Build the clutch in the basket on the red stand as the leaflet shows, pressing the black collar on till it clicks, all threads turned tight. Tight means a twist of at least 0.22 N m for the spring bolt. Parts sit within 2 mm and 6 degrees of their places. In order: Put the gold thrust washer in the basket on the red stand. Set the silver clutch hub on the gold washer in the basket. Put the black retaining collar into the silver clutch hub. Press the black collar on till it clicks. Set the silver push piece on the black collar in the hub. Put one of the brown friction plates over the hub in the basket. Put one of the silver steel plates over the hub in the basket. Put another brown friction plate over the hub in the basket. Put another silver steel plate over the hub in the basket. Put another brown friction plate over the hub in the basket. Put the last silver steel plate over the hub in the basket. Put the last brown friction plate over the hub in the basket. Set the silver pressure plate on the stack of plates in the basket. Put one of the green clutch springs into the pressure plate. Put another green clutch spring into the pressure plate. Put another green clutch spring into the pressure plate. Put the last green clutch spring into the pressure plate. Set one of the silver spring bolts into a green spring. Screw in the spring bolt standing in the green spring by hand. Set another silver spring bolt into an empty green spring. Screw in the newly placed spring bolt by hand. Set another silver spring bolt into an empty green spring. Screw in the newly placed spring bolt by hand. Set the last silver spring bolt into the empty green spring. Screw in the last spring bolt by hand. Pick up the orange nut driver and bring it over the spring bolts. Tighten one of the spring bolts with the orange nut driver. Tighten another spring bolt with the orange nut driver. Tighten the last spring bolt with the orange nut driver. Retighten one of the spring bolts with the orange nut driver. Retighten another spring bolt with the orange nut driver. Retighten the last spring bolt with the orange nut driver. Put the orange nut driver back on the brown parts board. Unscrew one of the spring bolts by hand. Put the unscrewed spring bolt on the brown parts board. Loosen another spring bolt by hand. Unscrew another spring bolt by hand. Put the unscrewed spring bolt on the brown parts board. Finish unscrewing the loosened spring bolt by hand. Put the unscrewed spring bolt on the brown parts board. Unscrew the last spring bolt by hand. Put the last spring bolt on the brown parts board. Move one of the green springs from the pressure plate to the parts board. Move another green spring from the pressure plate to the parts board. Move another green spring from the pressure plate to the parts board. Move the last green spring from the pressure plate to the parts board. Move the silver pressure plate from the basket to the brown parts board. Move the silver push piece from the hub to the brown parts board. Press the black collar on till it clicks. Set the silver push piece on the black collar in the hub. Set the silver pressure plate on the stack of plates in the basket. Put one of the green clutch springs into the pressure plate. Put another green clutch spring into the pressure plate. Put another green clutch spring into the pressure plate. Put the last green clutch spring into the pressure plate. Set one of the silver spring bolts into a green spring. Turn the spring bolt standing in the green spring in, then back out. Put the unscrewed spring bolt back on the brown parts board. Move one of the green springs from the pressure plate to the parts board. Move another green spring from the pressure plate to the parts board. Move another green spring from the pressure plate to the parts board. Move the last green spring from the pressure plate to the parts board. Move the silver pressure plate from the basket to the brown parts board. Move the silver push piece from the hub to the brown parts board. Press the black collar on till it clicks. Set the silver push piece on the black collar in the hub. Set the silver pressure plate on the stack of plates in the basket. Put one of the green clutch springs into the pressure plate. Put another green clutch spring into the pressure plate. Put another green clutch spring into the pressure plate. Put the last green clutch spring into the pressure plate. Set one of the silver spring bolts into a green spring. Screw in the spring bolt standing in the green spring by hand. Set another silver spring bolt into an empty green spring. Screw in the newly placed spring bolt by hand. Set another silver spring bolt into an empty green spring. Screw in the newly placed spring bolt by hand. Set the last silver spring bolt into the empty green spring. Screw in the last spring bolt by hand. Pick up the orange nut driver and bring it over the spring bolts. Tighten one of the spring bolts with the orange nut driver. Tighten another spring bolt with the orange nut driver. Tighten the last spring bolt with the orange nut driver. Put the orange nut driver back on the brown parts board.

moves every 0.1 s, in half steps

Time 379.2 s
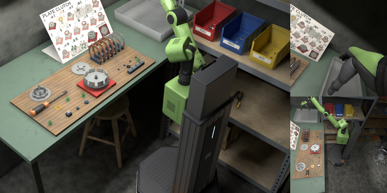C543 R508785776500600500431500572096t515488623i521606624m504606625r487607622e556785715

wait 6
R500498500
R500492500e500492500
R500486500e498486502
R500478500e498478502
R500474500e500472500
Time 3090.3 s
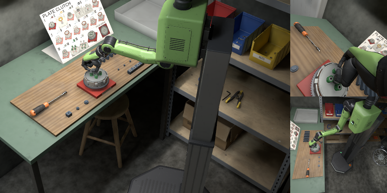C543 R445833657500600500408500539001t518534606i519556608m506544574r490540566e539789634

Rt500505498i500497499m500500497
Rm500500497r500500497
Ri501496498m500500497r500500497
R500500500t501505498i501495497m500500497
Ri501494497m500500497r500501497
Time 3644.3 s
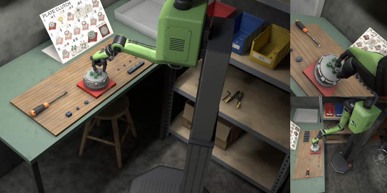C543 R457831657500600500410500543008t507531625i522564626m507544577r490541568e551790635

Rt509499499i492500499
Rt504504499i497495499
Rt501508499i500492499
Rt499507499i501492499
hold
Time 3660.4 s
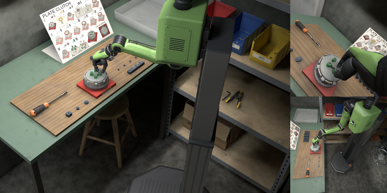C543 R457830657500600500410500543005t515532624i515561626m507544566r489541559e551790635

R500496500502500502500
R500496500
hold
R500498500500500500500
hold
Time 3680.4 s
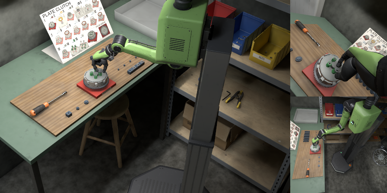C543 R457831657500600500409500542011t511529624i519565624m507544575r490541568e551790635

Rt503498500i497502500
Rt505499500i496501500
Rt504501500i497499500
Rt503503500i499497500
Rt501507499i500493499
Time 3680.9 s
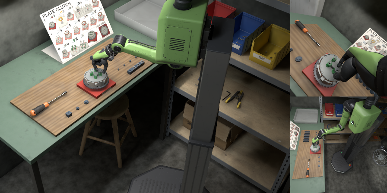C543 R457831657500600500409500542011t516528624i515566625m507544575r490541568e551790635

Rt501508499i501491499
Rt499507499
hold
hold
hold
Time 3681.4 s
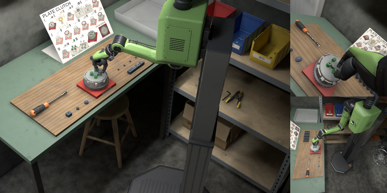C543 R457830657500600500409500542005t515532624i515562625m507544575r490541568e551790635

hold
Rt499505498
hold
hold
Ri501495498
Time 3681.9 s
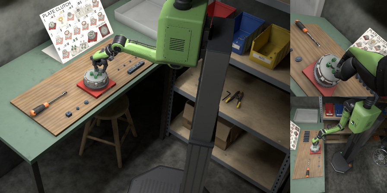C543 R457830657500600500409500542005t514532624i515562625m507544575r490541568e551790635

Rt501505499
Rt501501499i501500499
Rt500496500i500504500
Rt500495500i500505500
hold
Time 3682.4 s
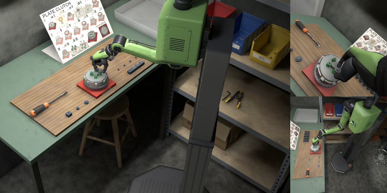C543 R457831657500600500409500542011t514528624i516565624m507544575r490541568e551790635

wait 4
Ri499499501m500500499r500499499
Rt501500501i499500501r500499498
Rt500497501i499503501
hold
Rt500498500
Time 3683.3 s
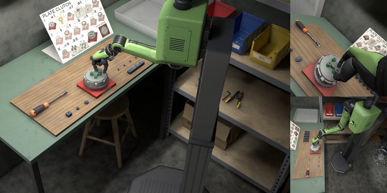C543 R457831657500600500409500542017t515525625i515569625m507544574r490540566e551790635

hold
Rt500505500i500496500
Rt500506500i500495500
Rt500506500i500494500
Rt500505500i500494500
Rt500505500i500494500
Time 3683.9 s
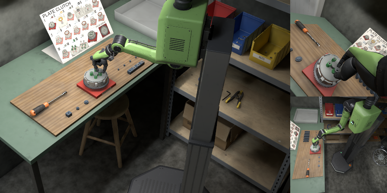C543 R457831657500600500409500542007t515531625i515563626m507544574r490540566e551790635

Rt500505500i501494500
Rt501503499i501496499
Rt501506498i501493498m500500497r500500497
hold
Rt501509498i501491498m500500497r500500497
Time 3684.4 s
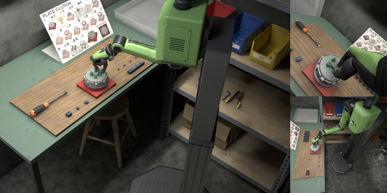C543 R457831657500600500409500542005t515532624i515560626m507544572r490540564e551790635

Ri501492498m500500497r500500497
hold
Rm500500497r500501498
hold
Rm500500497r500501498
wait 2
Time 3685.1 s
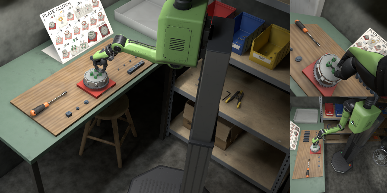C543 R457831657500600500409500542004t515533625i515560626m507544566r490542559e551790635

R500498498
hold
R500496498
R500496500
hold
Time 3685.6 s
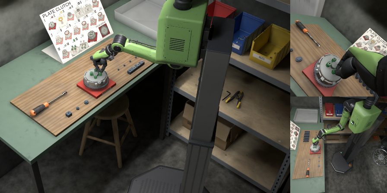C543 R457830657500600500409500542000t516540623i517553624m507544566r490542559e551790635

Rt499500501i500499501m499499508r500499507
hold
Rt499501501i500498501r500499506
Rt500503500i500497500
Rt500501500i500498500
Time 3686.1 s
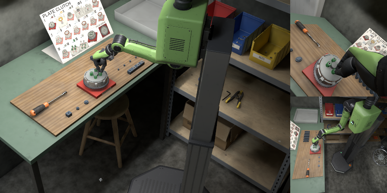C543 R457830657500600500409500542000t515540624i516553626m506543574r490540566e551790635

Rt501507498i501493498m500500498r500500498
Ri501493498m501500497r500500497
Rt501505498i501495498m501500497r500500497
Rm500500497r500500497
Rt501506499i501495499m500500497r500501498
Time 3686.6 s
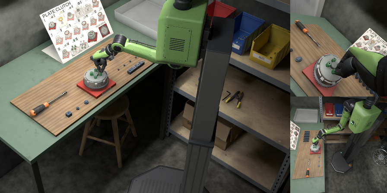C543 R457830657500600500409500542000t515539624i517549625m506543570r490540562e551790635

Rt500506499i500499500m500500499r500501499
Rt500506499m500500501r500500501
Rt500506498i501496498m500500501r500500501
Ri501495498m500501500r499500500
Rm500500499r500500499
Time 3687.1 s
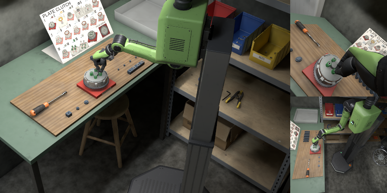C543 R457830657500600500409500542000t515541624i517552626m506544570r490541562e551790635

Rm500500499
Rm500500499r500500499
Ri501495499
hold
hold
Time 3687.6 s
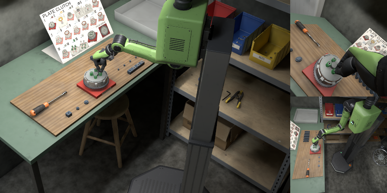C543 R457830657500600500409500542000t515541624i517552626m506544569r490541561e551790635

Ri501495498
Rt501504498
hold
Rt500502499i499502500m500500501r500500501
Rt500504499i500501500m500500502r500500502
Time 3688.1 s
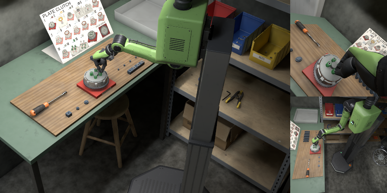C543 R457830657500600500409500542000t515538624i517550625m506544569r490541561e551790635

hold
Rm500500502
Ri500501500r500500501
Rt500504499
Ri500502500m500500501r500500501
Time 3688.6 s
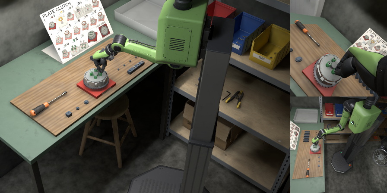C543 R457830657500600500409500542000t515539625i518550625m506544571r490541563e551790635

hold
Rt500503498
Rt500503499r500500501
Ri500501500
Rt500505498i500500499r500500499
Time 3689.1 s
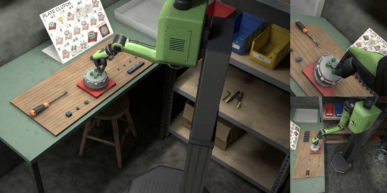C543 R457830657500600500409500542000t514538624i518550625m506544572r490541565e551790635

Rt500505499m500500499
Ri500501500
Rt500505499
Rt501503498i500502500
Ri500502500
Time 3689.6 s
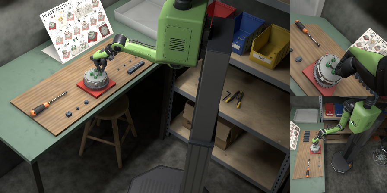C543 R457830657500600500409500542000t514539624i518550625m506544571r490541563e551790635

Rt500503499m500500501r500500501
Rt500505498i500500499m500500499r500500499
Rm500500498
Rr500500498
Rm500500498
Rr500500499
hold
Ri500501500
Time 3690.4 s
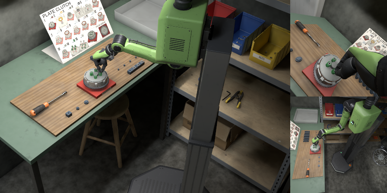C543 R457830657500600500409500542000t514539623i518549625m506544569r490541561e551790635

Rr500500499
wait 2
R500486500502500502500
R500470500502498504500t500504499
R500456502504498504500
R502456504504498500500
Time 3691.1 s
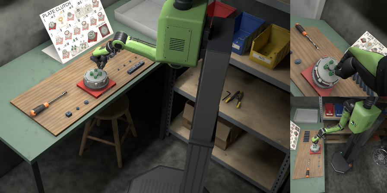C543 R457823657498600502409497542000t514538624i518549625m506544569r490541560e552790636

R501478510501502488500
R499506514497504474500i500502500
R497520514494506466500i500502500
R499520512492508464500i500502500
R503514510492508466500
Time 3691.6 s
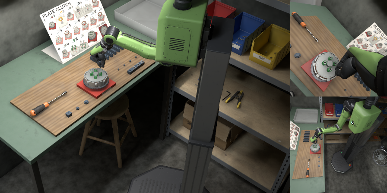C543 R458825660522598498413521545000t514538624i518549625m506544569r490541560e541789639

R504508508492506466500
R506502506490506467500
R506496504490506467500
R504490502490506467500i500502500
R504486500490504470500i500502500
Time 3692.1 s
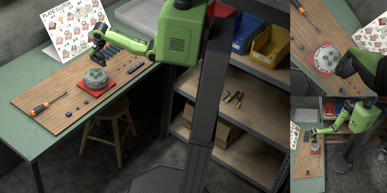C543 R460824661549586488426548547000t514538624i518549625m506544569r490541560e526786641

R504486500493504476500i500502500
R504488500495502484500i500502500
Ri500502500
R502498500500500498500i500502500
Ri500502500
R500500500i500502500
Ri500502500
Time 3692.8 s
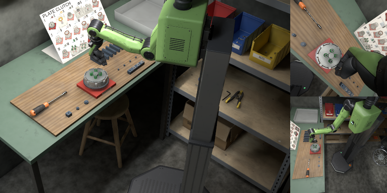C543 R461822661557581485432557546000t514539624i518550625m506544569r490541560e521784643

Ri500502500 B500500504
Ri500502500 B500500512
Ri500502500 B500500522
Ri500502500 B500500531
R498500498i500502500 B500500539
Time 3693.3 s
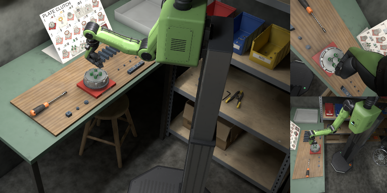C543 R456822654557581488429557541000t514539624i518550625m506544569r490541560e517783641

Ri500502500 B500500547
R500500498500500500500i500502500 B500500554
R500500498i500502500 B500500561
Ri500502500 B500500568
Ri500502500 B500500574
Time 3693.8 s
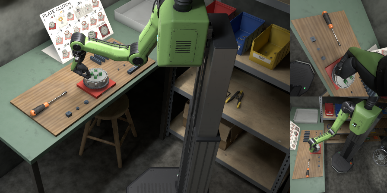C543 R441822631559581501421557525000t514539624i519550625m506544569r490541560e505783632

Ri500502500 B500500578
Ri500502500 B500500581
R500498498i500502500 B500500584
Ri500502500 B500500586
Ri500502500 B500500587
